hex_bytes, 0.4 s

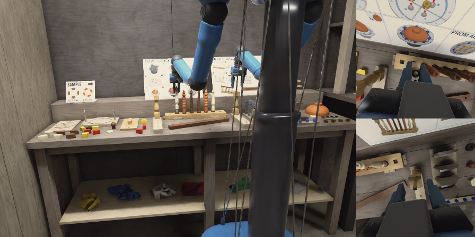R 391 248 1647, -2 98 20, 100 0 10, 53. L -19 278 1684, -4 91 41, 99 0 10, 19. Base. Camera 478, -1 27 96, 100 3 0

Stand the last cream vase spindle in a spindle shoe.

8008008008008008006E97E37F7830800800800FEC800800800
